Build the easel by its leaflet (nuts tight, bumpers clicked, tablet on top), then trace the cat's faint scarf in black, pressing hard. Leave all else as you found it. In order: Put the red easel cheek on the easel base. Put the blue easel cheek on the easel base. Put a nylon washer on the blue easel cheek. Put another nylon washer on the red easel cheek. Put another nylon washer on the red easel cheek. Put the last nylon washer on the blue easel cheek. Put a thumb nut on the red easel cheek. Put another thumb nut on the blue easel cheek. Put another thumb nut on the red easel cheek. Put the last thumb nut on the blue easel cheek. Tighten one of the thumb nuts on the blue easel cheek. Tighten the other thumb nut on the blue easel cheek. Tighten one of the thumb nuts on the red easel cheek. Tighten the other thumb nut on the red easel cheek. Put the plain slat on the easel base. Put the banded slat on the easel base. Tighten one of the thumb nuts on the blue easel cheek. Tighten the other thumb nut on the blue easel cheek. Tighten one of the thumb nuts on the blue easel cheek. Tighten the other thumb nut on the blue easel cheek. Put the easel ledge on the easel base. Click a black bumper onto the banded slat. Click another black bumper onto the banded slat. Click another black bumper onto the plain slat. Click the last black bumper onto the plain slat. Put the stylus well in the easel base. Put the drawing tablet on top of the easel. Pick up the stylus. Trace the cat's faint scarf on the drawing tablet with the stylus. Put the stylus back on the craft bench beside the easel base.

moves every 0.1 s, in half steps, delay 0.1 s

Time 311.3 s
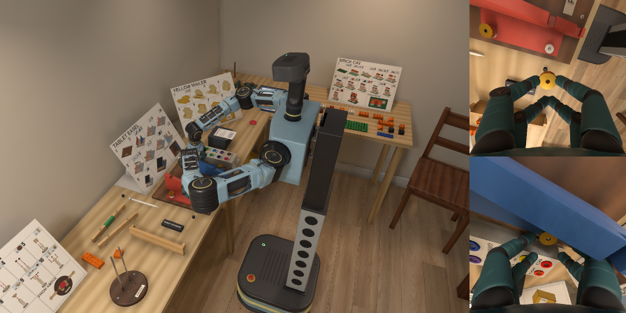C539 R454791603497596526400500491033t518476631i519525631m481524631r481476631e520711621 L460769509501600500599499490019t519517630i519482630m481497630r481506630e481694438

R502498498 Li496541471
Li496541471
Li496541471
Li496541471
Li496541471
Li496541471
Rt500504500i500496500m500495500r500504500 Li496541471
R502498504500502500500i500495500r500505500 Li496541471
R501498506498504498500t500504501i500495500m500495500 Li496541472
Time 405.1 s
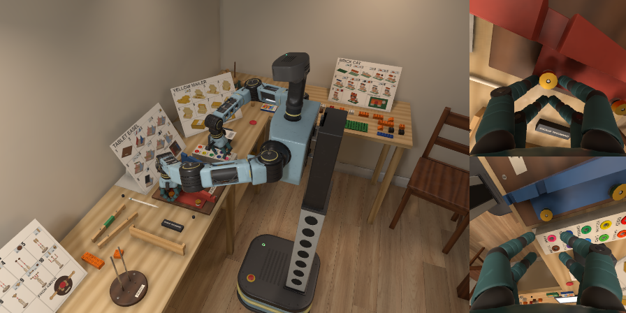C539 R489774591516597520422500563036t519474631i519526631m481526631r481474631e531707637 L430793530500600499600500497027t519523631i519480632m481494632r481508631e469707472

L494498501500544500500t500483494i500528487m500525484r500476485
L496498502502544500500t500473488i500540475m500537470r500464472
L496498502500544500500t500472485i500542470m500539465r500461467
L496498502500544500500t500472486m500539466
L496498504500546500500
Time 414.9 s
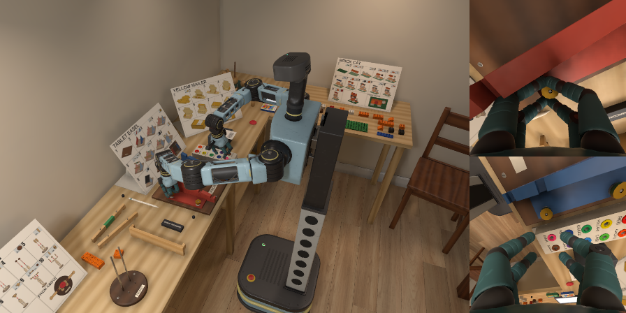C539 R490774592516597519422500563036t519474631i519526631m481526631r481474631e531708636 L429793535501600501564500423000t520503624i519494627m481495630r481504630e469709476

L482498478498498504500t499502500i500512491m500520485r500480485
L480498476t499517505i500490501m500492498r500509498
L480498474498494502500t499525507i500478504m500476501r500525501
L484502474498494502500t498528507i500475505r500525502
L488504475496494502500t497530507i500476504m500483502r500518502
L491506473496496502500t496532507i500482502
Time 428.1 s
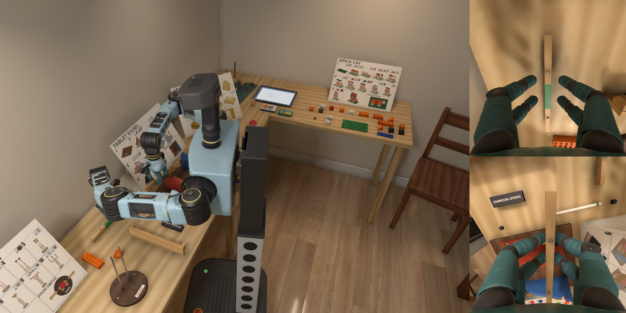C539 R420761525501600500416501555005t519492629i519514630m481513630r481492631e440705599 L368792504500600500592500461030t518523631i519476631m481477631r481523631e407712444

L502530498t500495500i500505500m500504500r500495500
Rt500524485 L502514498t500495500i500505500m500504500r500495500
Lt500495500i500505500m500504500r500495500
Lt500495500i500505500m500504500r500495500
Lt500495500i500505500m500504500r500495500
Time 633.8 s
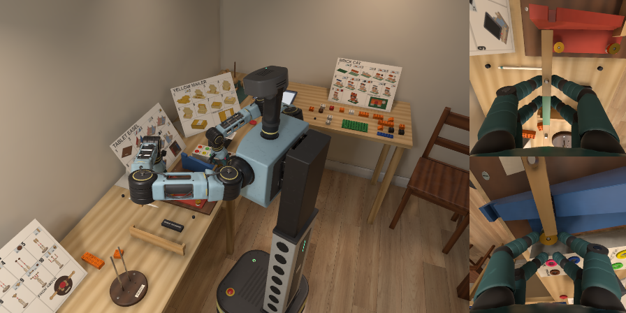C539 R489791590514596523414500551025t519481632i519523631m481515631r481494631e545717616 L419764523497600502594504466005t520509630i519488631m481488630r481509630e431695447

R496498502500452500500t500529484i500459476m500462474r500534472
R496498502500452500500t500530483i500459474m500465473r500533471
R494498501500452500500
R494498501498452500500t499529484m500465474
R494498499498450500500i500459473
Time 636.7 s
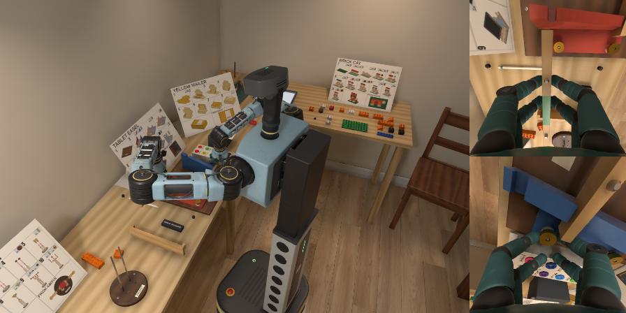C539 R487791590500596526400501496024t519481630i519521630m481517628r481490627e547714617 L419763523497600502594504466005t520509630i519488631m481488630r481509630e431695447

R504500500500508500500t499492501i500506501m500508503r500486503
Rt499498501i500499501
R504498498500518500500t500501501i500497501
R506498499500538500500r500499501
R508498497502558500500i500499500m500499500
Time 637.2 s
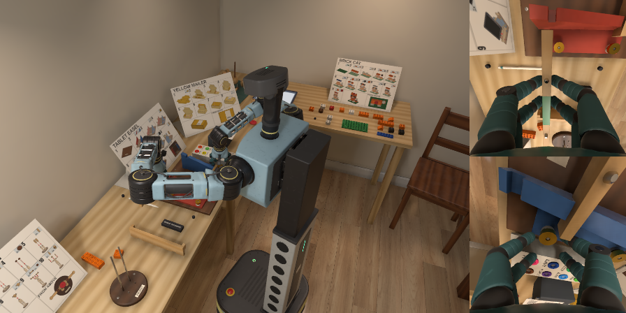C539 R487791591502597526400501507034t519475631i519525631m481527631r481474631e547715617 L419764523497600502594504466005t520509630i519488631m481488630r481509630e431695447

R510500497502568500500
R511500495502570500500r500501500
R511500495500570502500e491510493
R511498495500570502500e492508495
R509498495500570502500m500499500r500501500e492508495
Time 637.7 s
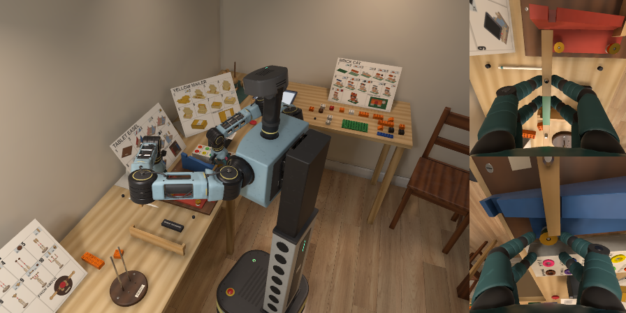C539 R489791590515596522417500555033t519475631i519524631m481526631r481474631e545717615 L419763523497600502594504466005t520509630i519488631m481488630r481509630e431695447

R507498495500558500500
R504498496500536500500m500499500
hold
hold
hold
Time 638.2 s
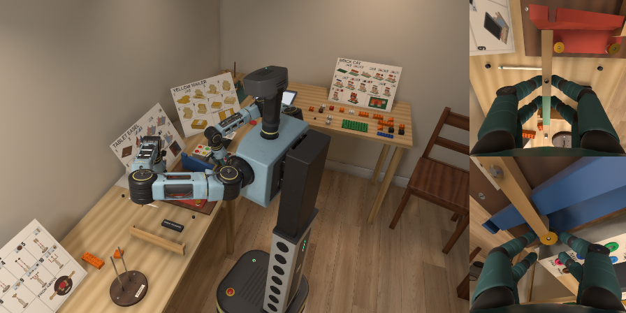C539 R490791589520596517434500575033t519475631i519524631m481525631r481475631e544719615 L419764523497600502594504466005t520509630i519488631m481488630r481509630e431695447

Rt500506500i500495500m500495500r500505500
R502500500500498500500
R502500500500496500500t500506500m500495500r500505500
Rt500506500i500501500m500495500r500505500
Rt500506500i500501500m500495500r500505500
R502500498500498500500t500500499m500495500r500505500
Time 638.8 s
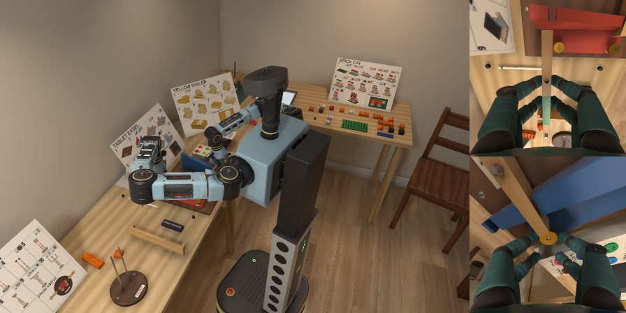C539 R490791589520596518433500574024t519482632i519522631m481519631r481481631e544719615 L419764523497600502594504466005t520509630i519488631m481488630r481509630e431695447

R500500500500496500500m500495500r500505500
R500500500t500499499m500495500r500505500
Rm500495500r500505500
R502498500502498500500m500495500r500505500
R502498500502496500500m500495500r500505500
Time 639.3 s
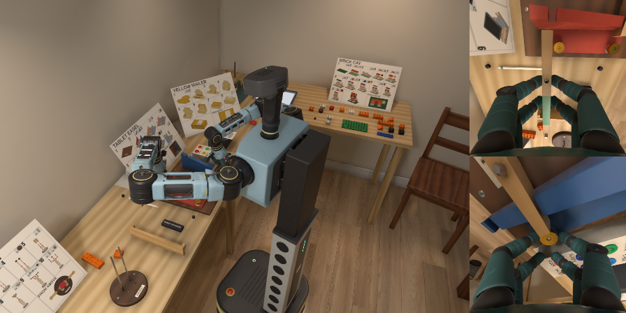C539 R490791589519596518431500573025t519481631i519523631m481512631r481488631e544719615 L419764523497600502594504466005t520509630i519488631m481488630r481509630e431695447

R502498500500494500500m500495500r500505500
R500500500500482500500m500495500r500505500
R498500502500468500500t500505499i500491498m500493497r500507497
R498500502500456500500t500517493i500473489m500477486r500523486
R498498502500452500500t500527486i500460477m500464472r500535472
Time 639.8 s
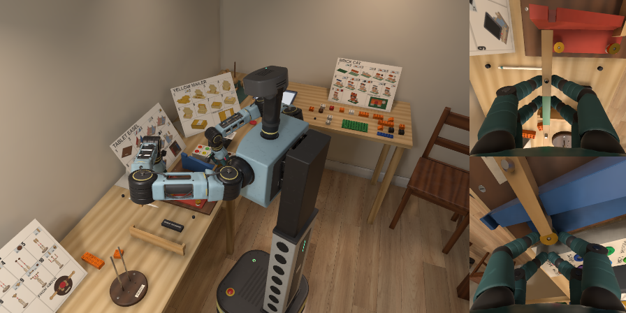C539 R490791590517596521423500563022t519483631i519521631m481506631r481494631e544718615 L419764523497600502594504466005t520509630i519488631m481488630r481509630e431695447

R498498502500452500500t500529484i500457472m500462467r500538468
R496498502500452500500
R496498504500452500500t499527485
R497498506498452500500
R497498506500452500500e507484507
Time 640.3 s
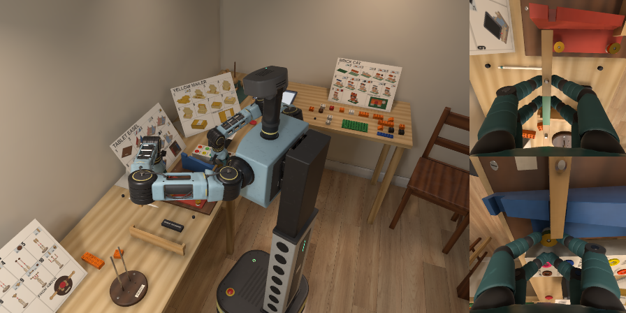C539 R488791590510596525407500536018t519485630i519519631m481505630r481495630e545717616 L419764523497600502594504466005t520509630i519488631m481488630r481509630e431695447

R497498506500452500500
R497498510500452500500
R499498512500454500500i500462475
R499498512500468500500
hold
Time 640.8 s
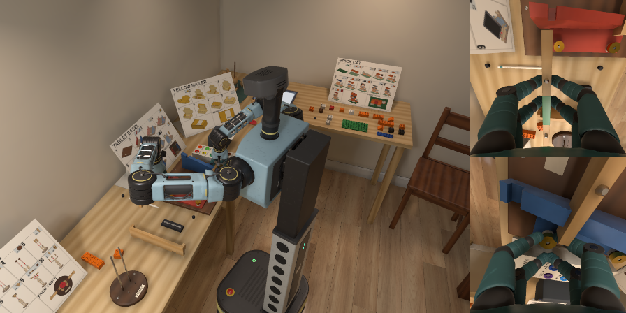C539 R487791589500597526400500498013t520487629i519515629m481505630r481495630e547715617 L419764523497600502594504466005t520509630i519488631m481488630r481509630e431695447

hold
hold
R502496520t499520490i500470483m500470478r500530478
R501494528504500502500t499507497i500489496m500489494r500511494
R501494530504502502500t500499500i500501500m500501500r500499500
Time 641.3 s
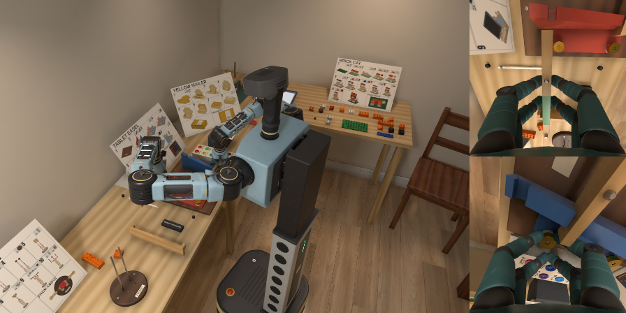C539 R487791589499597525400501495015t521486629i519517630m481505630r481495630e548714617 L419764523497600502594504466005t520509630i519488631m481488630r481509630e431695448

R501496528504504502500t499497500i500502500m500503500r500497500
R500500518502506502500t499498499i500502499m500505500r500495500
R501500506502506500500t499491500i500509499m500517500r500483500
R502498496502506500500t499487501i500511500m500517500r500483500
R503496494500506500500t498491502i500505501r500486501
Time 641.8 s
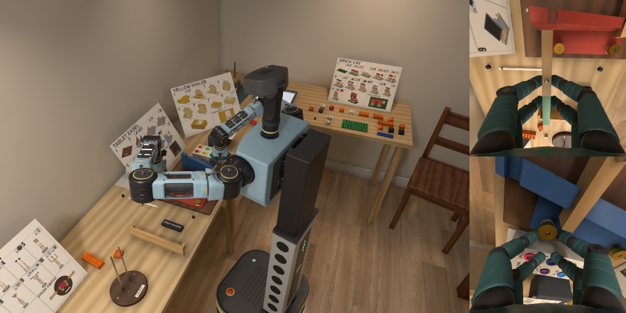C539 R487791593500596527400500498036t520474630i519526630m481519631r481481630e548714618 L419764524497600502594504466005t520509630i519488631m481488630r481509630e431695448

R502494496500506500500t499500501i500499501m500507500
R502492500500506500500
R504482502500508500500
R504470500500510500500
R504456498500514500500
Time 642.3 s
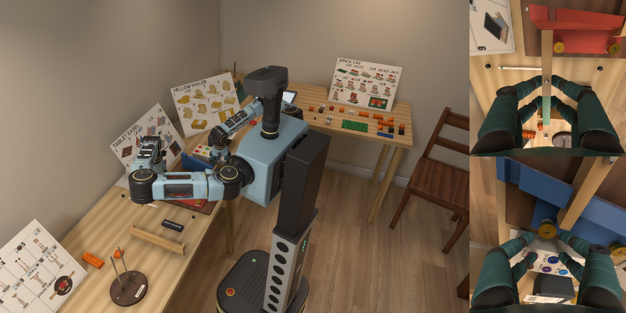C539 R487788593501596527400500503036t519474631i519526631m481525631r481475631e548713618 L419764523497600502594504466005t520509630i519488631m481488630r481509630e431695447

R504452498500514500500
R502462498500512500500i500501500
hold
hold
hold
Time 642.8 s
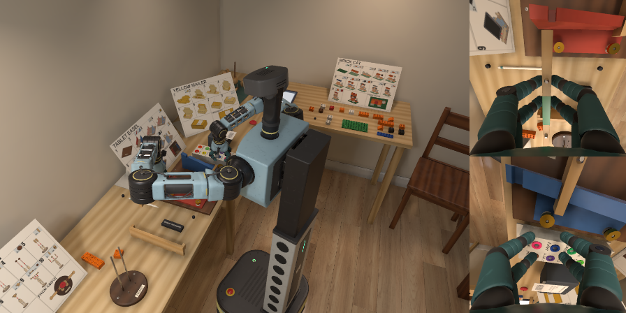C539 R487782593503596526401500511036t519474631i519526631m481526631r481475631e549711618 L419764523497600502594504466005t520509630i519488631m481488630r481509630e431695447

hold
R484482496498484500500
R464466495494468501500e482476498
R444456493490448501500e474474495
R435458492488436499500
R435462490486428497500
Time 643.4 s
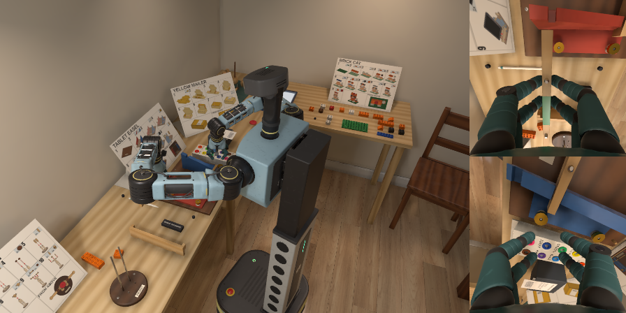C539 R481777592498597523400500491036t519474631i519526631m481526631r481475631e546708618 L419764523497600502594504466005t520509630i519488631m481488630r481509630e431695447

R437466490484424494500
R438468492484424494500
R438470492486424495500
R438472492487424493500
R435470490489424491500
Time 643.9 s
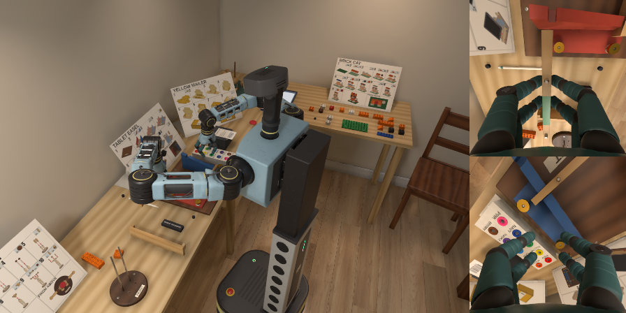C539 R468771590494599511417501445036t519474631i519526631m481526631r481475631e541706616 L419764523497600502594504466005t520509630i519488631m481488630r481509630e431695447

R429472489491424489500
R425474489491426489500e426488457
R433494489495442491500
R447512491497460494500
R468518495500480498500
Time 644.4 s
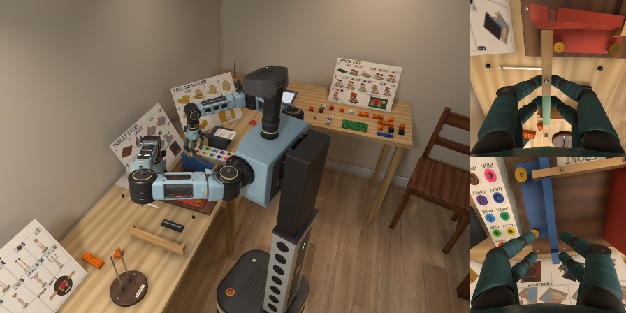C539 R452766587499600500459500409036t519474631i519526631m481526631r481475631e525704607 L419764523497600502594504466005t520509630i519488631m481488630r481509630e431695447

hold
hold
hold
hold
hold
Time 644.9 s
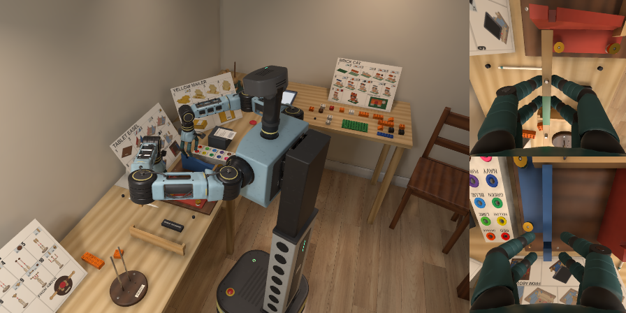C539 R449768587500600500465500406036t519474631i519526631m481526631r481475631e523705606 L419763523497600502594504466005t520509630i519488631m481488630r481509630e431695447

hold
R502526500t500505500i500495500m500496500r500505500
R502552500
R504576500t500505500r500505500
R502578500t500505500i500496500m500496500r500505500
R504568498t500505500i500496500m500496500r500505500
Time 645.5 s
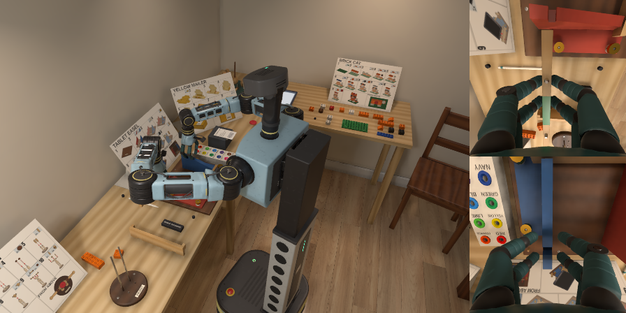C539 R449777587500600500465500407026t519479631i519522631m481522631r481479631e522710604 L419764523497600502594504466005t520509630i519488631m481488630r481509630e431695447

R502552498t500505500i500496500r500505500
R504530498t500505500i500496500m500496500r500505500
R502514500t499500500i500496500m500496500r500501500
Ri500496501
Rt500499500i500496501m500496501
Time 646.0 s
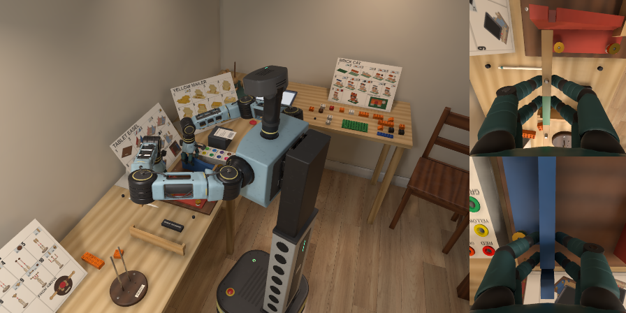C539 R449786587500600501465501406017t519484631i519516631m481516631r481484632e522713603 L419764523497600502594504466005t520509630i519488631m481488630r481509630e431695447

Ri500501500
Rt500501500i500498499m500501500r500502499
R505498507500502500500t500512495i500481491m500484492r500519492
R509498513500506500500t500523489i500466480m500468481r500534481
R509498513t500529482i500457468m500459469r500542469
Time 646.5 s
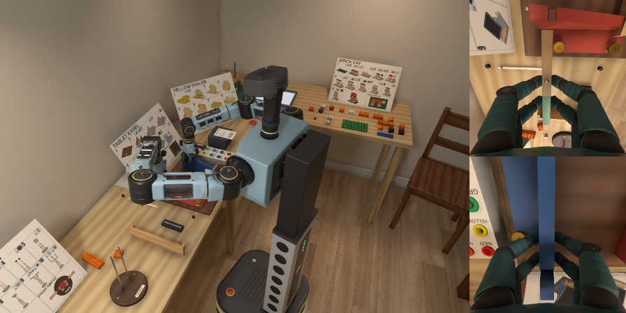C539 R449786587500600500464500407013t519485630i519514631m481514631r481485631e522714603 L419764523497600502594504466005t520509630i519488631m481488630r481509630e431695447

Rt500527484r500540471
R507498511500502500500t500526485m500458469
Rm500459470r500538472
hold
hold
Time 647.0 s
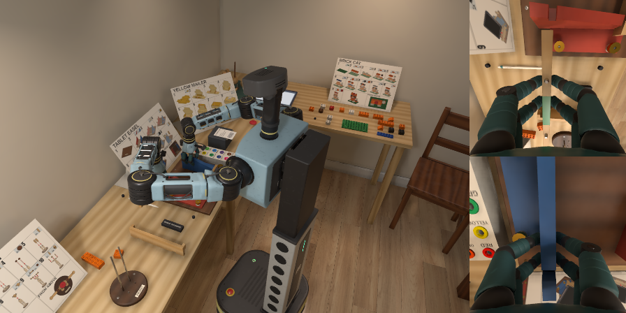C539 R449786588500600500463499407011t518487629i519514631m481515631r481488630e523714604 L419764523497600502594504466005t520509630i519488631m481488630r481509630e431695447

R504498502500500500500
hold
hold
hold
R504498500500500500500
hold
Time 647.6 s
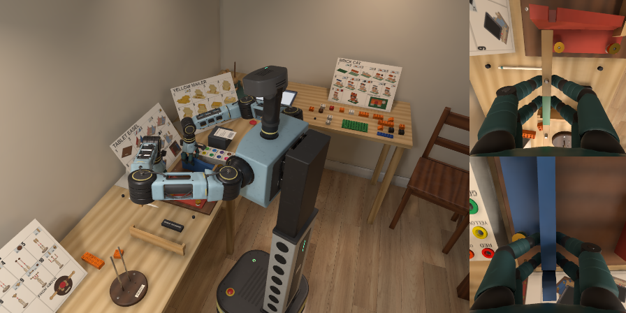C539 R449786588499600499463499407011t518487629i519514631m481515631r481488630e523714604 L419764523497600502594504466005t520509630i519488631m481488630r481509630e431695447

Rm500458468
hold
R504498500500500500500
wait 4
Rt500515494i500473486m500473486r500524488
Rt500501499i500497499m500497499r500502499
Rt500498500i500502500m500502500r500498500
Rt500497500i500504500m500504500r500496500
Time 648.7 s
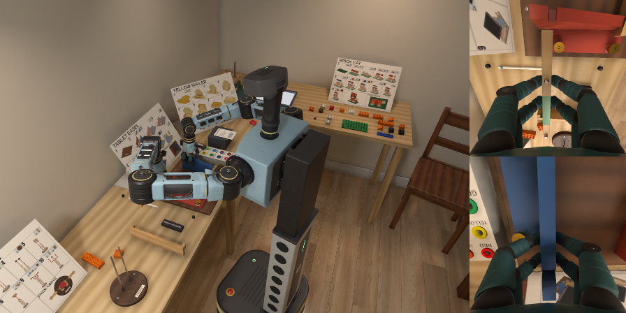C539 R449786587499600499463499407014t518485630i519515631m481516631r481486631e523714604 L419764523497600502594504466005t520509630i519488631m481488630r481509630e431695447

Rt500491501i500510500m500509500r500490500
Rt500489501i500511500m500510500r500489500
Rt500492501i500508500m500507500r500492500
Ri500503500
hold
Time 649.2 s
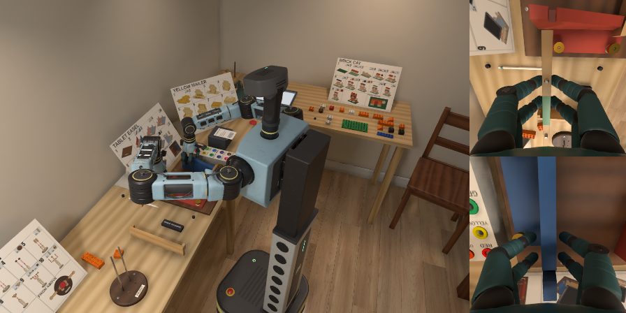C539 R449786588499600499463499407036t518474631i519526631m481526631r481475631e523714604 L419764523497600502594504466005t520509630i519488631m481488630r481509630e431695447

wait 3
R504470504504502498500 L514498525
R505440509 L525498555
R511404509 L538498588
R523386506 L547496611
R552388505 L552496626e510500622
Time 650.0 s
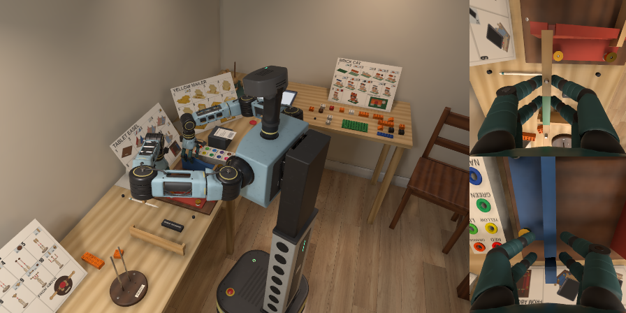C539 R450776589500600501462501407036t518474631i519526631m481526631r481474631e525708607 L423764533497600501594503466005t520509630i519488631m481488630r481509630e431695459

R584402506 L555496632e521500633
R614434509 L557496634
R634462511e607482555 L557498634
R642486510e622488550 L554504628
R644500510 L549514615
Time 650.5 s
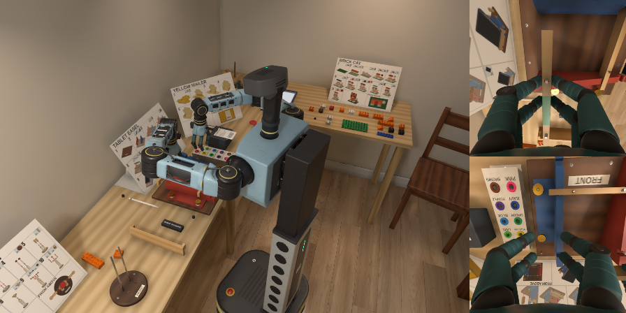C539 R466760590499600501462500407036t518474631i519526631m481526631r481474631e539703616 L433763558497600501594503466005t520509630i519488631m481488630r481509630e435696481

R638520509 L538532586
R624542508 L525544555
R588566505 L512538525
R552576501
R522560498
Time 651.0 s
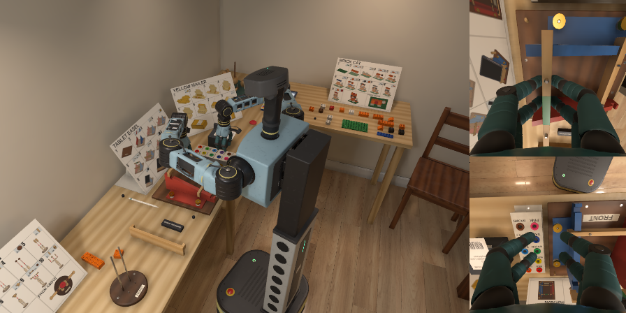C539 R494767593499600501462500407036t518474631i519526631m481526631r481474631e565705622 L441770576497600501594503466005t520509630i519488631m481488630r481509630e445702499

L498500498
L500498498502500500500
L502498498
hold
hold
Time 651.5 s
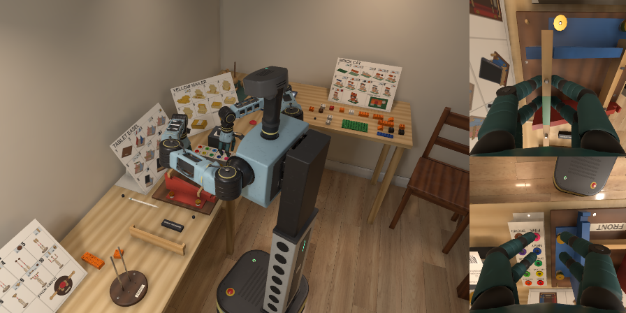C539 R496773593500600500462500407036t518474631i519526631m481526631r481474631e566706621 L440770576497600502594504466005t520509630i519488631m481488630r481509630e445702499

hold
hold
hold
R498500496
L501498494
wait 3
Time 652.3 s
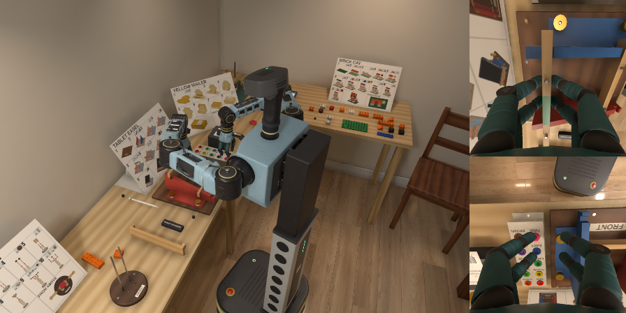C539 R496773593500600500462500407036t518474631i519526631m481526631r481474631e565707621 L440770576497600502594504466005t520509630i519488631m481488630r481509630e445702499

hold
L500500496
L500506496498500500500
L500510496496502500500
L500512496494502499500
L500512496e511502513
L500512496
